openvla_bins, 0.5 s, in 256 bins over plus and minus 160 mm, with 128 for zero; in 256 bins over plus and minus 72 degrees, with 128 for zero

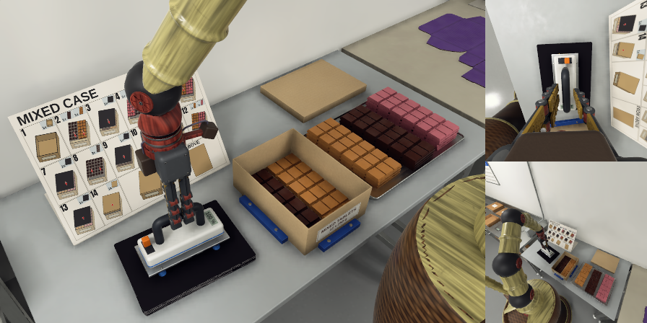R -125 92 819, 1 72 69, -51 -59 63, 32. Base. Camera 778, -1 -72 -69

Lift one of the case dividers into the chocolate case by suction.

101 145 119 123 123 133 62 128 128 128
